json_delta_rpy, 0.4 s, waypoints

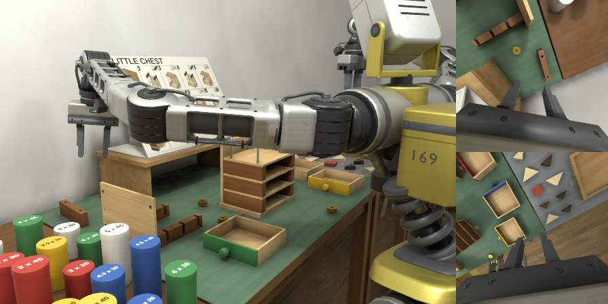R 390 -321 281, 2 -1 -100, 0 -100 1, 34. L 531 481 168, 12 7 -99, 36 92 11, 44. Base. Camera -385 743 383, 79 -57 -23, -59 -81 0

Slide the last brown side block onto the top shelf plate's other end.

{"right": {"position": {"x": 0.1, "y": -0.3, "z": -0.4}}, "left": {"position": {"x": 13.5, "y": 45.2, "z": -71.9}, "rotation": {"roll": 1.0, "pitch": 4.3, "yaw": 28.7}}, "base": {"forward": 0.1, "left": 0.1, "turn_left": 0.0}}
